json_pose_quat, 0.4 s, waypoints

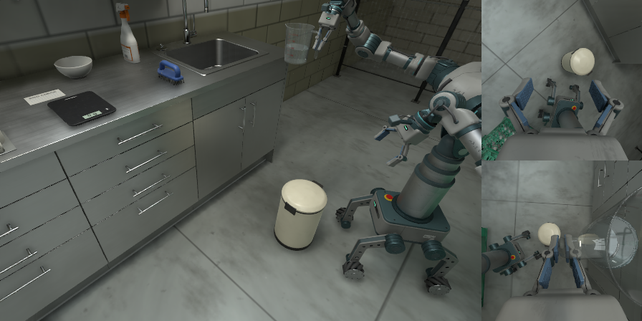R 634 -154 1099, 26 48 -84, 89 -45 2, 10. L 410 305 925, 42 -12 -90, 24 -94 23, 96. Base. Camera 770 1081 1441, 10 -77 -63, -98 -17 5
{"right": {"position": [0.634, -0.154, 1.099], "rotation": [0.142, -0.816, -0.502, -0.249], "gripper": 0.010}, "left": {"position": [0.410, 0.305, 0.925], "rotation": [0.092, 0.965, 0.143, 0.202], "gripper": 0.096}, "base": [0.000, 0.000, 0.000]}

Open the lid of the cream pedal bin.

{"right": {"position": [0.634, -0.152, 1.102], "rotation": [0.134, -0.814, -0.505, -0.253], "gripper": 0.000}, "left": {"position": [0.410, 0.307, 0.925], "rotation": [0.093, 0.965, 0.143, 0.201]}, "base": [-0.009, -0.035, 0.001]}
